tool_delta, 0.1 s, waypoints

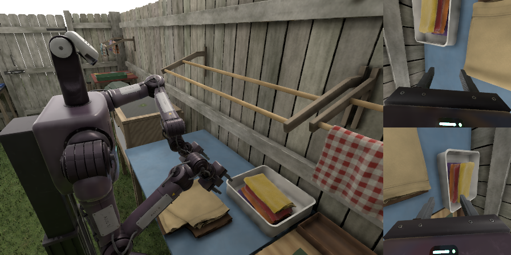R 132 599 660, 57 76 30, 67 -65 36, 61. L 47 601 818, 57 76 30, -67 65 -36, 61. Base. Camera 811, 0 44 90, 100 1 0

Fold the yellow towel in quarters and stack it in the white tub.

R499501501500500500500 L501499502499499500500 B474527500
